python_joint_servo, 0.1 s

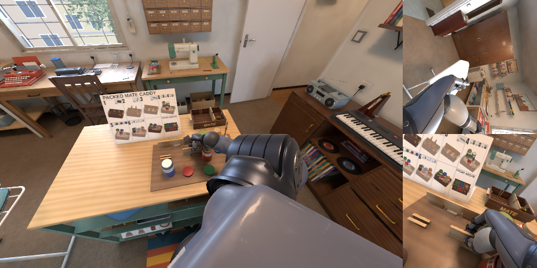R joints -32 36 17 123 18 -59 65, 388 -415 60, 24 24 -94, 70 -71 0, 1, tips 15 38 124, 24 54 126, 6 54 125, -10 40 60, -21 39 55. L joints 47 39 -7 132 8 -97 148, 555 337 573, 96 -23 17, -28 -86 42, 96, tips 15 12 123, 21 -106 124, 4 -106 125, -13 -107 122, -28 -104 102. Torso joints 780. Base. Head -57 47. Camera 94 -66 675, 37 -56 -74, -83 -55 0
right.servo_j([-0.552, 0.637, 0.288, 2.148, 0.311, -1.023, 1.141])
right.gripper.move(0.001)
right.move_thumb(0.015, 0.038, 0.124)
right.move_index(0.024, 0.054, 0.126)
right.move_middle(0.006, 0.054, 0.125)
right.move_ring(-0.010, 0.040, 0.060)
right.move_little(-0.021, 0.039, 0.055)
left.servo_j([0.827, 0.681, -0.130, 2.309, 0.148, -1.689, 2.581])
left.gripper.move(0.096)
left.move_thumb(0.015, 0.012, 0.123)
left.move_index(0.021, -0.106, 0.124)
left.move_middle(0.004, -0.106, 0.125)
left.move_ring(-0.013, -0.107, 0.122)
left.move_little(-0.028, -0.104, 0.102)
torso.move(0.780)
base.move(0.000, 0.000, 0.000)
head.move(-0.987, 0.828)

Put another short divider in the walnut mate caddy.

right.servo_j([-0.555, 0.663, 0.325, 2.195, 0.349, -1.077, 1.144])
right.gripper.move(0.000)
right.move_thumb(0.016, 0.050, 0.120)
right.move_index(0.023, 0.048, 0.123)
right.move_middle(0.006, 0.049, 0.123)
right.move_ring(-0.010, 0.040, 0.058)
right.move_little(-0.021, 0.040, 0.053)
base.move(0.000, 0.000, 0.001)
